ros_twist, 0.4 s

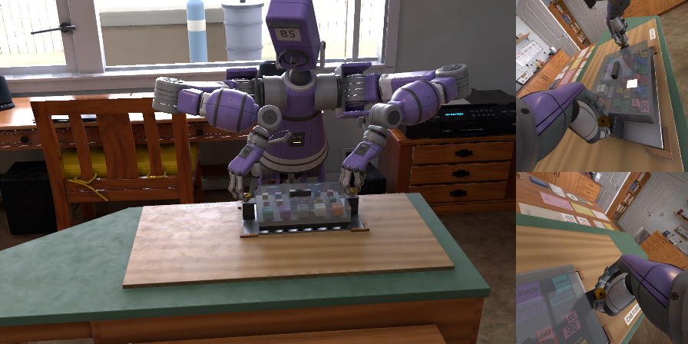R 456 -197 940, 0 1 -100, 59 -81 0, 17, tips 14 29 124, 24 62 125, 6 61 125, -10 42 57. L 457 104 941, 1 0 -100, -60 80 0, 18, tips 14 -31 124, 24 -63 125, 6 -63 125, -10 -42 56. Base. Camera 1840 -243 1633, -91 5 -41, 7 100 -2

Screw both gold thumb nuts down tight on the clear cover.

right_twist: {linear: {x: 0.001, y: 0.001, z: 0.009}, angular: {x: 0.01, y: 0.00, z: -0.57}}
right_gripper: {position: 0.017}
right_thumb: {thumb_x: -0.008, thumb_y: -0.037, thumb_z: 0.010}
right_index: {index_x: 0.003, index_y: 0.021, index_z: 0.006}
right_middle: {middle_x: 0.001, middle_y: 0.021, middle_z: 0.008}
right_ring: {ring_x: 0.000, ring_y: 0.000, ring_z: -0.002}
left_twist: {linear: {x: 0.002, y: -0.001, z: 0.011}, angular: {x: 0.00, y: -0.02, z: -0.57}}
left_gripper: {position: 0.018}
left_thumb: {thumb_x: -0.003, thumb_y: 0.030, thumb_z: 0.007}
left_index: {index_x: 0.003, index_y: -0.020, index_z: 0.005}
left_middle: {middle_x: 0.000, middle_y: -0.023, middle_z: 0.008}
left_ring: {ring_x: 0.000, ring_y: 0.000, ring_z: 0.000}
cmd_vel: {linear: {x: 0.000, y: 0.000}, angular: {z: 0.000}}
